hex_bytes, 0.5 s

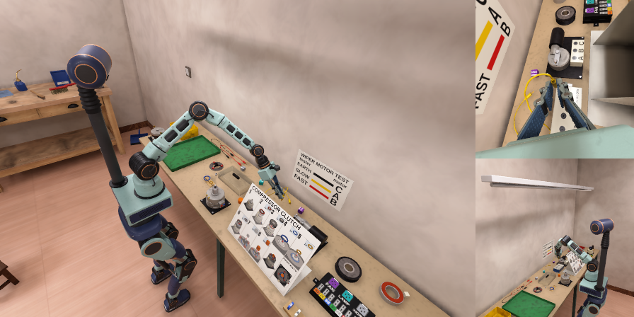R 277 883 887, 53 78 -33, -52 -1 -85, 11. Base. Camera 1048, 3 59 81, 100 -5 0

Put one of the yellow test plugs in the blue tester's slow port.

60B90897881E93F833FFA800800800
